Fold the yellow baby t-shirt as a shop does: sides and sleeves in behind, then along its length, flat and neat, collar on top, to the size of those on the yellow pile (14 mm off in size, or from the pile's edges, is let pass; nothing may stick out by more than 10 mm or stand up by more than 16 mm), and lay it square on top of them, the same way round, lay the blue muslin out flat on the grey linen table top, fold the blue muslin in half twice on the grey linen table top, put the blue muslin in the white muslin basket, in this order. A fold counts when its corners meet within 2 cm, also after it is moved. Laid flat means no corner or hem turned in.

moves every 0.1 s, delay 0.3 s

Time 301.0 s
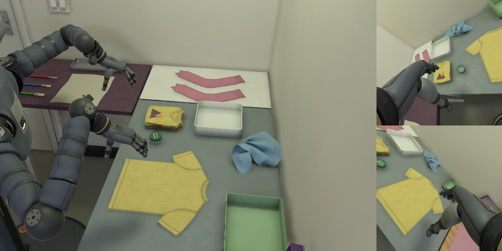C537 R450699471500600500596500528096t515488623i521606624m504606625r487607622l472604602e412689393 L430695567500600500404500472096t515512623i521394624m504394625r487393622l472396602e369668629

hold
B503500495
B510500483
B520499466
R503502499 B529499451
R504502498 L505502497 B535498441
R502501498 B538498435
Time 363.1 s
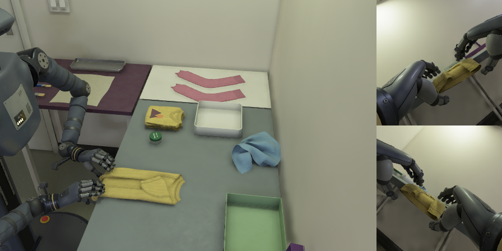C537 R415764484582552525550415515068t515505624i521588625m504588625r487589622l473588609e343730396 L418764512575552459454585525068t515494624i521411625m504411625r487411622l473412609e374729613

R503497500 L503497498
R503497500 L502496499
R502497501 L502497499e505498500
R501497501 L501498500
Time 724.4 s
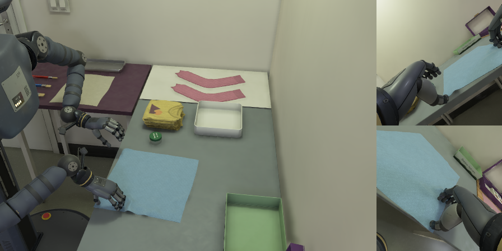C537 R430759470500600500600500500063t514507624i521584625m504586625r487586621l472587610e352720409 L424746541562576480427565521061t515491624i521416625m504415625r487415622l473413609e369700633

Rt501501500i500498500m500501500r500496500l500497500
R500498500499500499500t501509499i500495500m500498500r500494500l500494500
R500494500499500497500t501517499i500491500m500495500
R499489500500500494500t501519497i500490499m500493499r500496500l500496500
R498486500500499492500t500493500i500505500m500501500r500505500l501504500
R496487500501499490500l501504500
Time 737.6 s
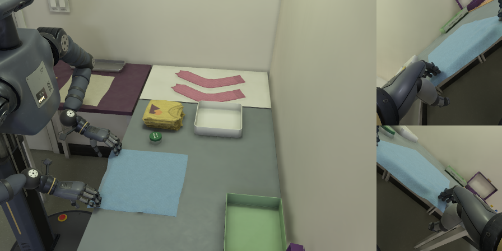C537 R409763473536593501593464504074t515501624i520591626m504591626r487593621l473594608e325705406 L416763541534593491410536523073t515499624i521410625m505410625r487408622l473406607e380700628

R499504499501498492500m500496500 L500503502497502492500i500499500
R500504498502497488500i500501500m500498500 L501504503496503488500m499500500
R501505497502496486500m500500499 L502504502495504486500m500498501
R502505498501495485500m500503499 L503504501495505485500m500496500
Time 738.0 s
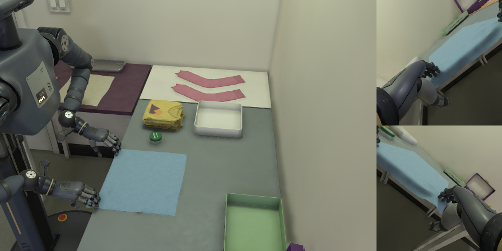C537 R408763473541591502591459504073t515501624i521591625m504587626r487593621l473594608e324704406 L415763541539591489412541523073t515499624i521408625m505413625r487408622l473406607e379700628

R503505498500495484500m500506500 L504505501496505485500m500495500
R504505498500495484500m500506500 L504506501497504485500m500495499
R503505498500496485500 L503505501497504486500m500497500
R503504498499497488500 L503504501498504488500
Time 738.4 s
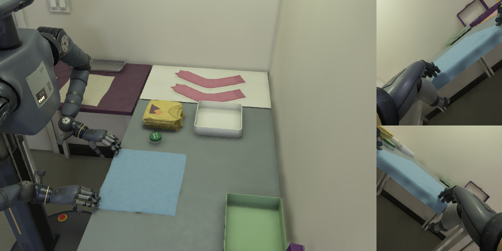C537 R410764472559581507580441508073t515501624i521592625m504586625r487593621l473594608e324704405 L417764541556580481424559525073t515499624i521408625m504412626r487408622l473406607e377701627

R502502500499498494500 L502502500499502493500
R500501501500499498500
R500500500
hold
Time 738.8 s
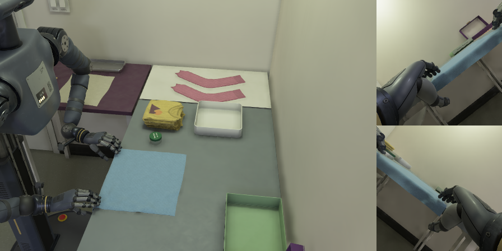C537 R412766471574566510565425513076t515501624i521592625m504592625r487593621l473594608e329706405 L419766542570566473440575527076t515499624i521408625m504408625r487408622l473406607e377704625

hold
hold
hold
hold
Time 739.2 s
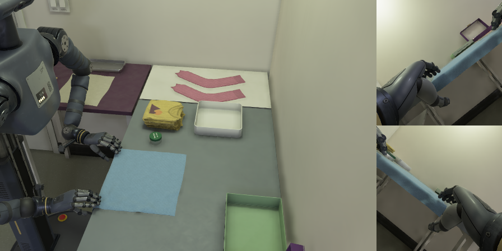C537 R412766471576565511563424514076t515501624i521592625m504592625r487593621l473594608e329707405 L419766542571565473441576527076t515499624i521408625m504408625r487408622l473406607e377704624

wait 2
R498502500501501497500t500502500i500498500m500498500r500498500l500499501 L499502501499499497500t500496500i500502500m500502500r500501500l500503501
R497503501501502494500t500510500i500490500m500490500r500490500l500491502 L497503501498499494500t500488500i500510500m500510500r500509500l500511502
R498503501501502491500t500512500i500488500m500488500r500488500l500490501 L497503501498499491500t500487500i500512500m500512500r500511500
R499502501501501488500t500507500i500494500m500493500r500493500l500495501 L499502501497499489500t500494500i500511500m500511500r500511500l500508501
R501502501501501487500t500505500i500498500m500499500r500494500l500496500 L502502501495499488500t500496500i500505500m500505500r500505500l500504500e502512486
R503502500502500487500t500501500i500497500m500497500r500497500 L503502502494499488500i500501500m500501500r500503500
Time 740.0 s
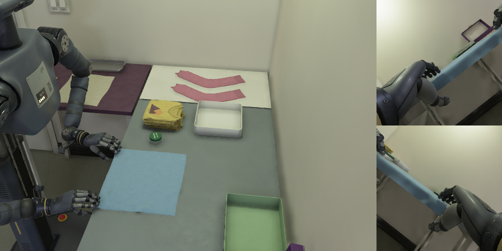C537 R411766472579561510560421512070t515504624i521589625m504589625r487590621l473590609e330708407 L418766542574561473444579525068t515494624i521411625m504411625r487410622l473410608e377706623

R505502501502500488500t500499500i500499500m500500501r500496500l500496500 L505502501495499489500t501491500i500503500m500501500
R506502501502501489500t500507500i500495500m500497500r500496500l500496500 L506502500497499490500t500499500i500501500
R508502499501501491500t500503500i500498500r500499500l499500500 L508502500497499491500
R509502498501501493500t500506499i500496499m500497499r500501500l500501500 L509502500497500493500i500499500
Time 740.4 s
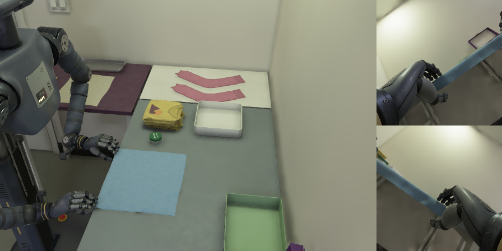C537 R412766472589545511544411510053t515513624i521581625m504582625r487580622l473582609e333713412 L419766542584545470459589519050t515486624i521421625m504421626r487420622l473419609e377711617

R510501498501501496500t500499500i500501500m500499500 L510501499498500496500
R509499499500500498500i500501500 L509499499500499498500
R507497499 L507497499500500499500
R504496499 L505496500
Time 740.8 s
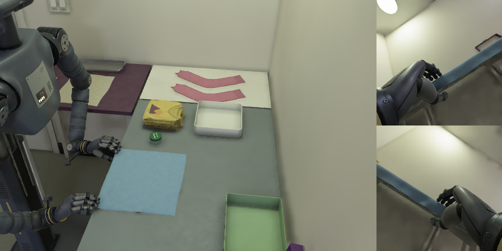C537 R415767472595531511530405507046t515517624i521577625m504579625r487578622l472580609e337717417 L422767542590531469472595514047t515484624i521422625m504422626r487421622l473419609e378715612

R502495500 L502495500
R499495500 L499495500
R496496500 L496496501
R493496501 L493496501
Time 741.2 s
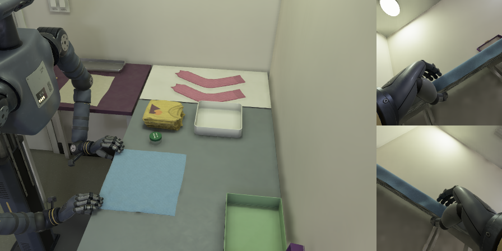C537 R419766471595529511529404507047t515516624i521578625m504578625r487579622l473581609e339718417 L426766542591529469474596513048t515485624i521422625m504422626r487421622l473419609e379715612

R493495501 L492495501500500501500
R493494501500500501500 L493494501500500502500
R494492501500500502500 L494493501501500502500
R495491501501500503500 L496491500501500502500
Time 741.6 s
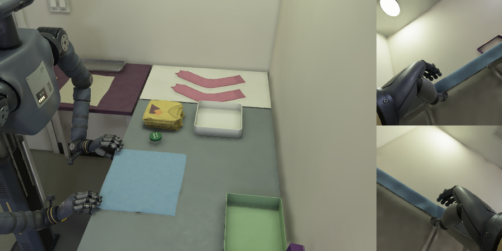C537 R417764472595529511529404507047t515516624i521578625m504578625r487579622l473581609e338717415 L424764542591529469474596513048t515485624i521422625m504422626r487421622l473419609e379714613

R497491500501500503500 L497490500500500503500
R498491500500500504500 L498491500500500504500
R499491500499500504500 L500491500501500504500
R501492500499499504500 L501492499502501504500
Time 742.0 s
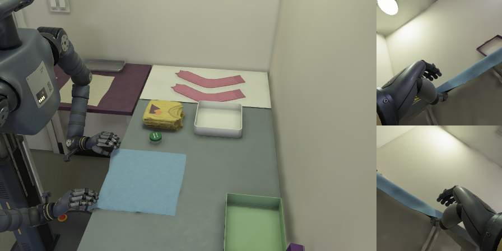C537 R414760472594532511532405507047t515516624i521578625m504578625r487579622l473581609e335714413 L422760543590532469471595514048t515485624i521422625m504422625r487421622l473419609e378712616

R502494500500499503500 L503494499502501503500
R502496500500500502500 L503496499501500502500
R501498500 L502498500
R500499500500500501500
